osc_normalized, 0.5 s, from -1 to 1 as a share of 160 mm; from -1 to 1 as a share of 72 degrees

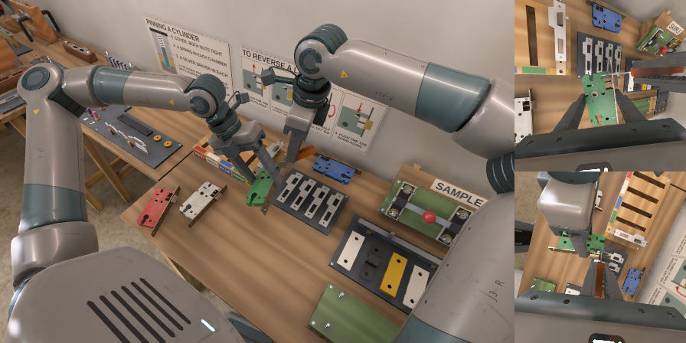R 535 -10 1069, 0 9 -100, 100 0 0, 15. L 485 43 999, 0 -51 -86, 0 -86 51, 69. Base. Camera 105 -95 1537, 58 24 -78, 38 -93 -1

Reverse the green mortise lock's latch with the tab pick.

[-0.068, -0.002, -0.002, 0.000, 0.000, 0.000, 0.99, 0.000, 0.000, 0.000, 0.000, 0.000, 0.000, 0.08, 0.000, 0.000, 0.000]
